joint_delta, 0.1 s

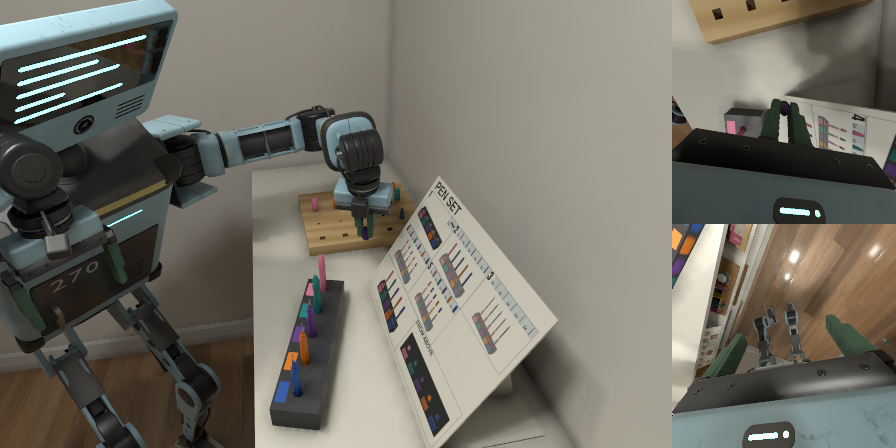R joints 150 34 -80 121 -56 99 -88, 347 -115 1065, 0 0 -100, 0 -100 0, 110. L joints 126 64 -81 103 -91 111 -30, 483 406 945, -7 17 -98, 92 38 0, 12. Torso joints 335. Base. Camera 952 -259 1489, -54 65 -54, 79 62 -4

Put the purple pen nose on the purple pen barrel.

R498501499502498498500500 L574434416488567475660488 T501 B500500500
